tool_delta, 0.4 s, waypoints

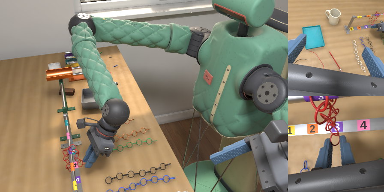R -187 740 660, -48 85 -23, -43 0 90, 16. L 137 415 320, -78 62 8, 11 1 99, 110. Camera 817, 0 58 82, 100 0 0

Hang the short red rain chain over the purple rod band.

R500500501500500500529 L500500500500500500500
